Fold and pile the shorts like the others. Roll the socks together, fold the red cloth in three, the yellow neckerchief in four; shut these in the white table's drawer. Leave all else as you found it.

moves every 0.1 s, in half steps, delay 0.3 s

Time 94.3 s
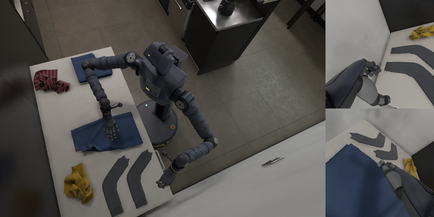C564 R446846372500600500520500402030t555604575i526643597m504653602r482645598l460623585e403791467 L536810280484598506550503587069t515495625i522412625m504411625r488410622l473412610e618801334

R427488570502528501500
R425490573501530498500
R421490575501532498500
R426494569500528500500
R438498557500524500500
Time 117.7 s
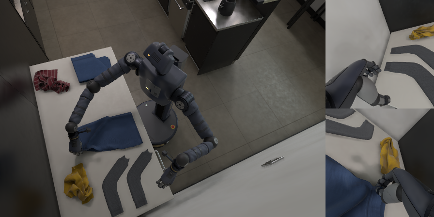C564 R396858330500600500511500401000t517549621i521562627m505556624r488552622l472554609e416799427 L536810280484598506550503587069t515495625i522412625m504411625r488410622l473412610e618801334

R479502504500506500500
R480502502499506502500
R483502502499506502500
R487504503500504500500
R490504502
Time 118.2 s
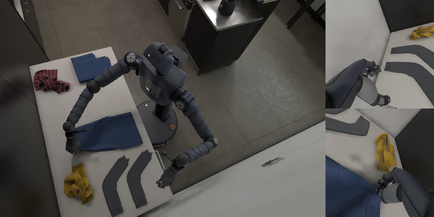C564 R390858331500600500505500400000t517549621i521562627m505556624r488552622l472554609e416798426 L536810280484598506550503587069t515495625i522412625m504411625r488410622l473412610e618801334

R494502501500502500500
hold
hold
hold
hold
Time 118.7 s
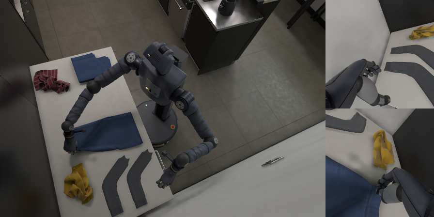C564 R387858331500600500502500400000t517549621i521562627m505556624r488552622l472554609e416798426 L536810280484598506550503587069t515495625i522412625m504411625r488410622l473412610e618801334

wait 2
Rt502522487i499476490m500492497l500501500
Rt500503498i500487495m500498499r500504500l500505500
R500500497t498488503i500496498m499503500r500507500l500507500
Rt497485504i499497499m500503501l500507500
R501498498t497484504m500503501
Rt498488502i499502500m500504501r500504500l501504500
R500500500t500496500i500502500m500503500
R501500498i500503500r500503500
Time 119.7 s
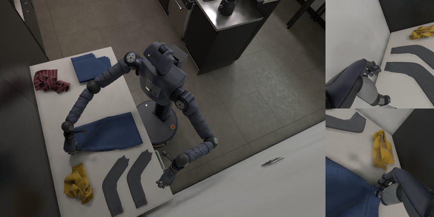C564 R387859330500600500502500400004t516540623i521559625m504558625r488558622l472560609e417798425 L536810280484598506550503587069t515495625i522412625m504411625r488410622l473412610e618801334

R503500497t501499500i500504500m500503500r500503500l500503500
Rt500498500r500503500l500503500
R500500497t500496500i500504500m500504500r500504500l500504500
R500500497t500498500
Rt500496500i500504500m500504500r500504500l500504500
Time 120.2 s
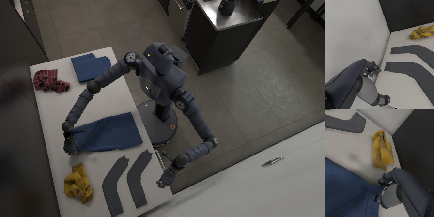C564 R387859330500600500502500400018t515530625i521563625m504563625r488563622l473565609e417798425 L536810280484598506550503587069t515495625i522412625m504411625r488410622l473412610e618801334

R503498497
R503496497t500495500i500505500m500505500r500505500l500505500
R503494497t500498500i500502500m500502500r500502500l500502500
R503488497500502500500t500495500i500505500m500505500r500505500l500505500
R504482495500506500500t500497500i500502500m500502500r500502500l500502500
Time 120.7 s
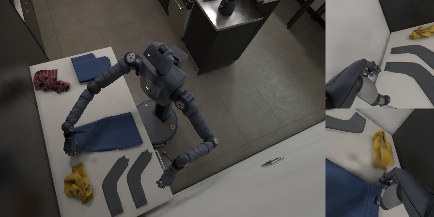C564 R388858329500600500502500400028t515526625i521568625m504568626r488569622l473571609e417798424 L536810280484598506550503587069t515495625i522412625m504411625r488410622l473412610e618801334

R504476498500508500500t500494500i500505500m500505500r500505500l500505500
R504470498500508500500t500498500i500502500m500502500r500502500l500502500
R504468498500508500500t500495500i500505500m500505500r500505500l500506500
R507468498500508500500t500498500i500502500m500502500r500502500l500503500
R506468502500510500500t500495500i500505500m500505500r500505500l500505500
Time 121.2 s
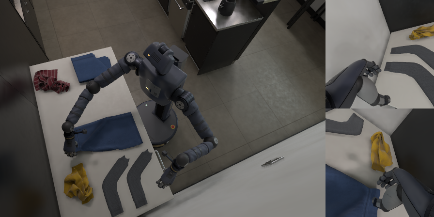C564 R388854329500600500498500400040t515519624i521574625m504574626r487575622l472576609e416796426 L536810280484598506550503587069t515495625i522412625m504411625r488410622l473412610e618801334

R506466505500510500500t500498500i500502500m500502500r500502500l500502500
R511466514500512500500t501495500i500504500m500504500r500504500l500504500e480482528
R517466524500512500500t501497500i500502500r500502500l500502500
R522464533498514499500t500496500i500504500m500504500r500504500l500503500
R528462541500516497500
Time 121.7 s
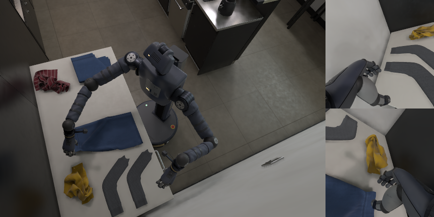C564 R390846329499600500490500400049t514515625i521579625m504579626r487580622l472582609e413793429 L536810280484598506550503587069t515495625i522412625m504411625r488410622l473412610e618801334

R534462551501518498500t500497500i500503500m500503500r500503500l500503500
R537460556501518498500t500497500i500502500m500502500r500503500
R541458564500518500500t500497500i500503500m500503500r500503500l501501500
R545454571501520498500t500497500i500503500r500503500l500502500
R548454578501522498500t500497500i500503500m500503500l501501500e485476560
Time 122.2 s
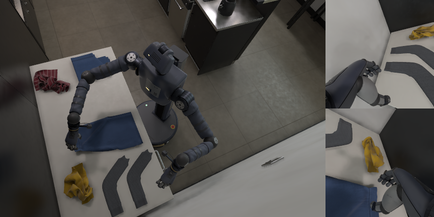C564 R396836338500600500476500403058t515511625i521583625m504584626r487584622l472586609e407790442 L536810280484598506550503587069t515495625i522411625m504411625r488410622l473412610e618801334

R548452580501524498500t500497500i500503500m500503500r500503500
R546458576501522498500r500502500l500502499
R541464564501518498500t500498500r500502500
R530472548501512498500l500502500
R522480536501510498500l500499501
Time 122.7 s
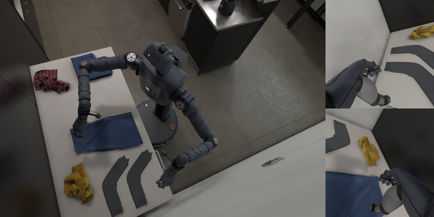C564 R408824357499600499458499409067t515506625i521588625m504588626r487588622l473588609e402785458 L536810280484598506550503587069t515495625i522412625m504411625r488410622l473412610e618801334

R512488520l500499501
R505496507l500501500
hold
hold
hold
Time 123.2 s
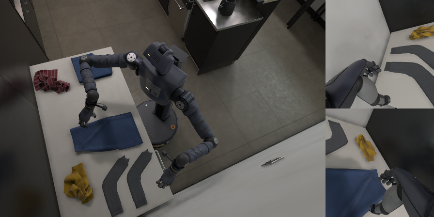C564 R415818369500600499447499415070t515504625i521589625m504589626r487590622l472590609e402783466 L536810280484598506550503587069t515495625i522412625m504411625r488410622l473412610e618801334

B500500493
B500500479
R499500502 L497500500 B500500462
R496500505 B500500448
L496498502 B500500438
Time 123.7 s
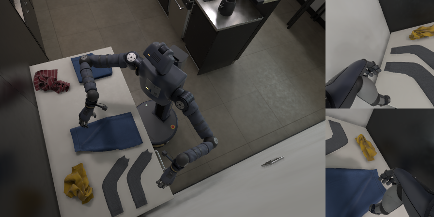C564 R415818371500600500446500416070t515504625i521589625m504589626r487590622l472592608e402783469 L535810280484598506551503586069t515495625i522412625m504411625r488410622l473412610e615801332

R498500503 L496498502 B500500431
B500500429
B500500431
B500500436
B500500445
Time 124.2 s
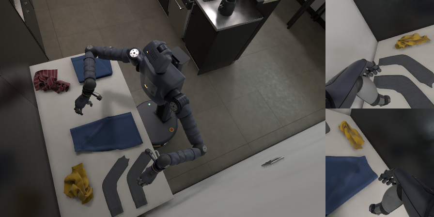C564 R403818395500600500432500427070t515504625i521589625m504589626r487590622l472592608e409782493 L504810284485598509566503575069t515495625i522411625m504411625r488410622l473412610e594801320

B500500458
L502500499 B500500473
R501498496 L505500497 B500500488
R501498494 L505500497
hold
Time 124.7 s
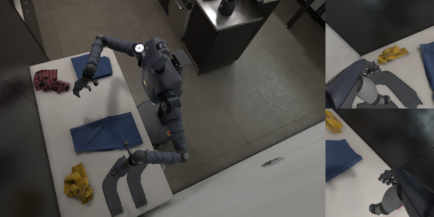C564 R396818427500600499417500444070t515504625i521589625m504589626r487590622l472592608e424783522 L468810296488599512581502558069t515495625i522411625m504411625r488410622l473412610e564801310

hold
hold
hold
E508500
E529499
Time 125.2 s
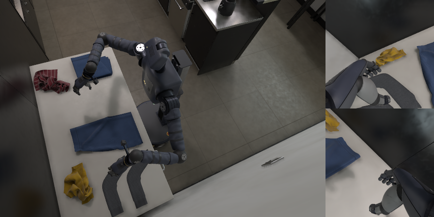C564 R396817428500600500416500445070t515504625i521589625m504589626r487590622l472592608e425783522 L467810296488598512582503557069t515495625i522411625m504411625r488410622l473412610e564801310

E553497
E564497
E552497
hold
hold
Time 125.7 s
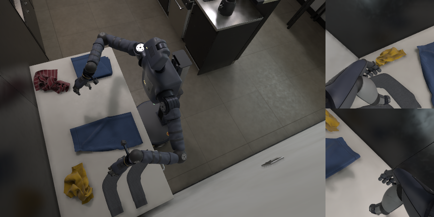C564 R396817428500600500416500445070t515504625i521589625m504589626r487590622l472592608e424783522 L468810296488598512582503557069t515495625i522411625m504411625r488410622l473412610e564801310

hold
hold
hold
hold
L489500507498500499500
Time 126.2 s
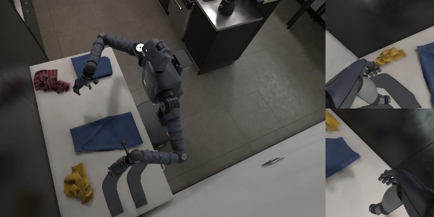C564 R396817428500600500416500445070t515504625i521589625m504589626r487590622l472592608e424783522 L467810296488598513582503557069t515495625i522411625m504411625r488410622l473412610e564801310

L476500514497502498500t500501500
L459500523497504498500t500500499
L449502528497504498500t500501500r500501500
L437506538495504497500t500496500i499503500m500502500
L427508543493504496500t500498500i499500500m500501500l499497499
L421512545493504496500t500499500
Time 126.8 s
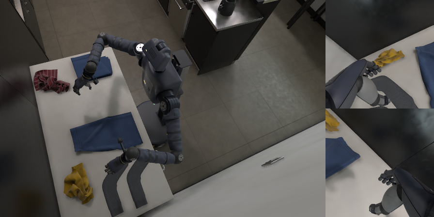C564 R396817428500600500416500445070t515504625i521589625m504589626r487590622l472592608e424783522 L461810300490599511583503556069t515496624i522411625m504411625r488410622l473412610e559801309

L421516545493504496500i500499500
L426518545493506496500
L427520543493506496500t500499500r500501500l499498499
L429522543495504497500t500500499m500501500
L429524543497504498500t500499500
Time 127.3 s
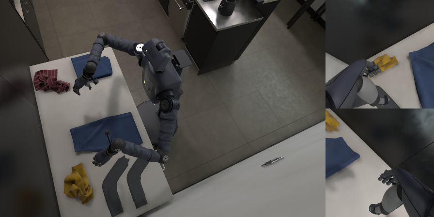C564 R396817428500600500416500445070t515504625i521589625m504589626r487590622l472592608e424783521 L442814311494600505585502553067t515494625i521412625m504412625r488411622l473412610e537806311

L429524543498506496500i500501500
L430526541498506496500r500501500
L433528540497504498500
L435530541497504498500r500501500l500498499
L436530539499504497500t500495500i500502500m500501500
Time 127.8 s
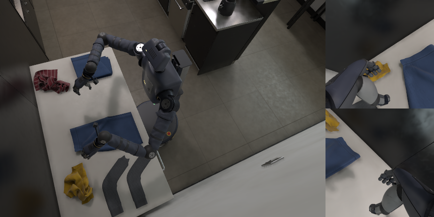C564 R396817428500600500416500445070t515504625i521589625m504589626r487590622l472592608e424783522 L421820323499600501588500548066t515493624i521413625m504413625r488412622l473414610e513809319

L437532538499504497500t500498500m500502500r500502500l499498499
L437538538498504499500t500492500i500504500m500503500
L439542539499504497500t499500500i500502500r500502500l499497499
L440548537501504498500t500501500l499498499
L441552535501504498500t500502500i500501500m500501500r500502500
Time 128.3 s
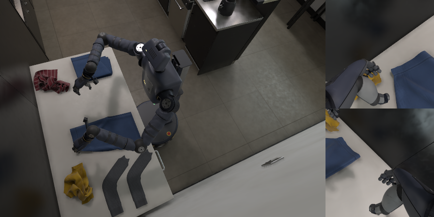C564 R396817428500600500416500445070t515504625i521589625m504589626r487590622l472592608e424783522 L404829333502600500590499544060t515490625i521415625m504414625r488414622l473415610e499810329

L443558534501504498500m500501500
L446558534501504498500r500502500
L454554529503502499500t500495500i500502500m500502500l499498498
L461546524503502499500t500500499i501500500m500501500l499496498
L472534516t500495500i500503500m500502500l500499499
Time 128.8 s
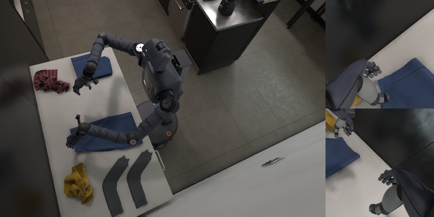C564 R396817428500600500416500445070t515504625i521589625m504589626r487590622l472592608e424783522 L390842342505600501591496541058t515490625i521417625m504416625r488416622l473417611e489810339

L480524511502502501500t500502500i501500500m500501500
L490512506t500501500i500499500l500501500
L497504501500500500500i500499500
hold
hold
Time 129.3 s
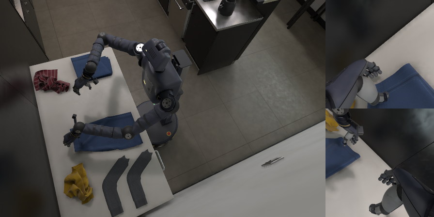C564 R396817428500600500416500445070t515504625i521589625m504589626r487590622l472592608e424783522 L381852347506600503592494539054t515487624i521419625m504418625r488417622l473415610e482808348

L502504501
L502508501
L500514500
L499518502
L501526503
L501528503
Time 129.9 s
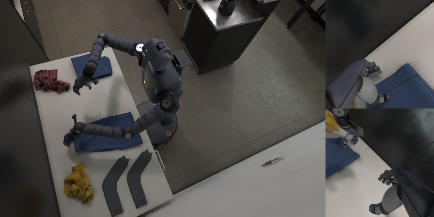C564 R396817428500600500416500445070t515504625i521589625m504589626r487590622l472592608e424783522 L381853347506600502592494539056t515488624i521418625m504418626r488417622l472415609e481809349

L502528501
L500522500
L500516500
L500510500
L500506500
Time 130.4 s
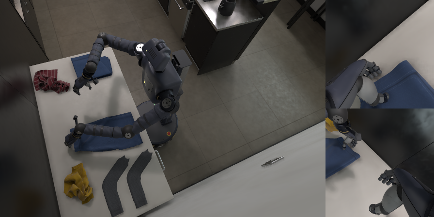C564 R396817428500600500416500445070t515504625i521589625m504589626r487590622l472592608e424783522 L381859347506600502592494539056t515488624i521418625m504418626r488417622l472415609e482810351

Lm500499500
hold
hold
L503504502t500496500i500502500m500501500r500507500l500506500
L503504502501500498500t501489500i500505500m500503500
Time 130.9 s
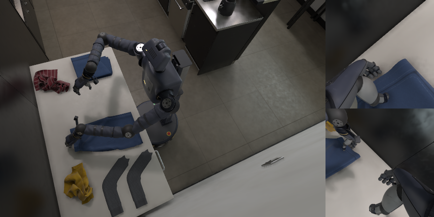C564 R396817428500600500416500445070t515504625i521589625m504589626r487590622l472592608e424783522 L381862347505600502592494539055t515489624i521418625m504418625r488417622l472415609e482811351

L506504501t502476497i500512499m500507499l500505500
L506504501t502472494i500515498m500509498r500503500l500503500
L504504500501500498500t502473492i500516497m500510498r500505500l500505500
L504502500t501489497i500508499m500508500r500508500l500508500
L503500502501500498500t500502502i500503500r500508500l500508500
L504500500t499506503i500500501r500506500l500506500
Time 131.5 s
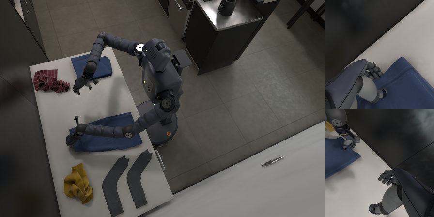C564 R396817428500600500416500445070t515504625i521589625m504589626r487590622l472592608e424783522 L382862348506600503592494539029t516471623i521428625m504424624r488424622l472422609e482811351

L505500503501500498500t499508503i500498501m500500501r500502500l500501500
L505502503t499511503i500496501m500499501r500498500l500498500
L503502502501500498500t499512503i500496501m500498501r500496500l500496500
L504502500t499509502i500499501m500501500r500499500l500499500
L506504501499500497500t500507502m500501500
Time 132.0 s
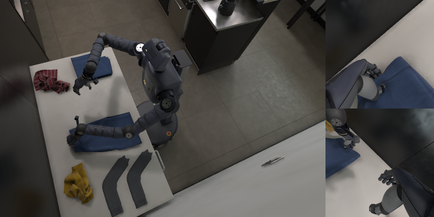C564 R396817428500600500416500445070t515504625i521589625m504589626r487590622l472592608e424783522 L383862349507600503592492539018t516465622i521434625m504431625r488433622l472431609e483812351

L506504501500500496500t500502501i500503500m500503500r500503500l500503500
L506504501t501492499i500505499r500506500l500506500
L505504503502500497500t502481494i500510497m500505498l500506500
L505504503502500497500t503471489i499515495m501508497r500505499l500505500
L503502502502500497500t504470486i499516495m501509497
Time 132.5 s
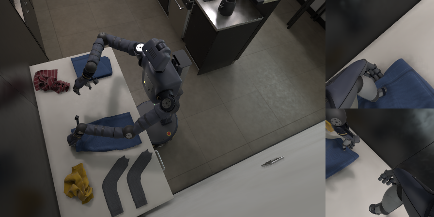C564 R396817428500600500416500445070t515504625i521589625m504589626r487590622l472592608e424783522 L384861349509600504592490539026t515473624i521432626m504432625r488431622l472429609e483812351

L504502500502500497500t503476487i499515494m500509497r500503500l500502500
L504500500502500497500t503476487i500517494r500503500l500502500
L506502501501500494500t504475485i500519493m500508497r500503500l500503500
L507502504502500492500t504474484i499520492m501508497r500503500l500503500
L505502503503500495500t503474484i498521491m501509497r500504500l500503500
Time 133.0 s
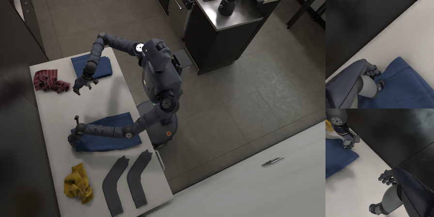C564 R396818428500600500416500445070t515504625i521589625m504589626r487590622l472592608e424783522 L385862349512599505591487539000t516455619i520440624m504439623r488438621l472436609e482812351

L502502501t504474484
Li500522491m500509497l501502500
Lt504474484r500502500
Lt505473484i500523491l500502500
Lm501509496r500502500
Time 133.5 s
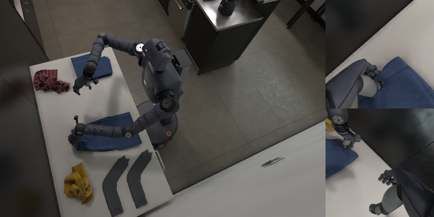C564 R396817428500600500416500445070t515504625i521589625m504589626r487590622l472592608e424783522 L387862350516598507591482539000t516453619i520439624m504442623r488442622l472441609e482810351

Lt507472483m501510496
Li503524490r500502499l500501500
Ll500501500
Lt506471482m501510495
Li496523490m501510496r500502500l500502500
hold
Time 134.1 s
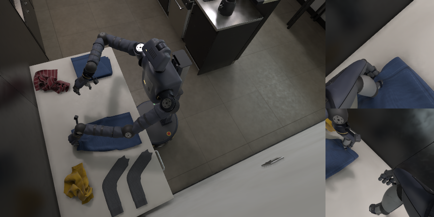C564 R396817428500600500416500445070t515504625i521589625m504589626r487590622l472592608e424783522 L387862350516598507591482538000t516452620i522440625m503443624r488445622l472443609e481810351

hold
Li498524489m502510495
Lt507473483r500501500
L501498498
L503492499
L503482499498500503500m501511495r500501500l500501500
L504472500497500505500e511500481
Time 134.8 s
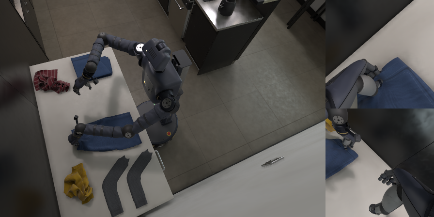C564 R396817428500600500416500445070t515504625i521589625m504589626r487590622l472592608e424783522 L387862350516598507591482538000t514450619i522442625m503444625r487447622l472445609e481810351

L510464503497500505500r500501500
L511456504498500508500
L515456506498500508500
L517458507495500509500
L520460509495500509500
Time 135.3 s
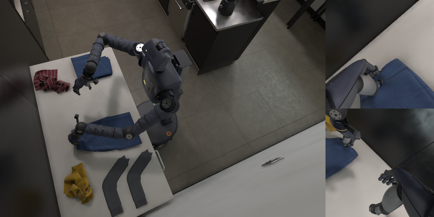C564 R396817428500600500416500445070t515504625i521589625m504589626r487590622l472592608e424783522 L388855350513599505591486539000t514450619i522441625m503443625r487447622l472446609e485811347

L525460509497500510500
L522464510498500508500
L521472507496500507500
L517478507497500505500
L513484505498500503500i497525489
